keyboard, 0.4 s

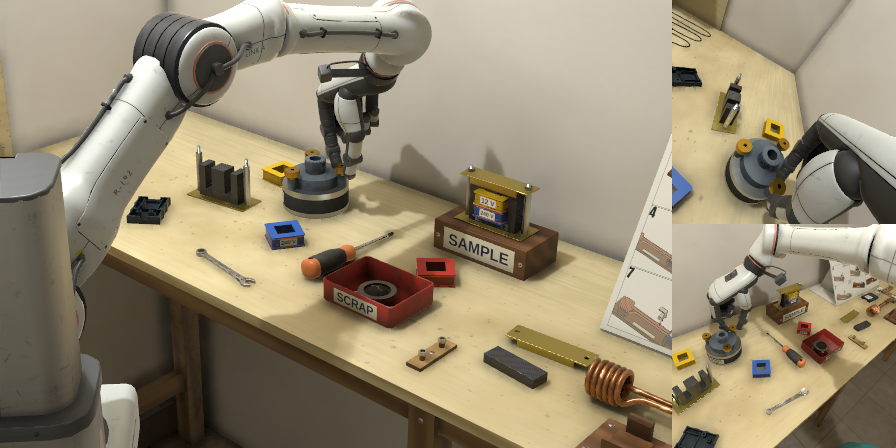R 14 712 1719, 0 100 1, -45 -1 89, 10, tips 21 42 177, 22 86 179, 9 62 106, -14 57 94, -30 55 84. Base. Camera 799, 0 43 90, 100 -1 0

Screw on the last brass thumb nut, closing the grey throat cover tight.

> e24 x10 thumb 1 12 -3 index 1 -9 -3 middle 0 0 -7 ring 0 0 -6 little 1 1 -5
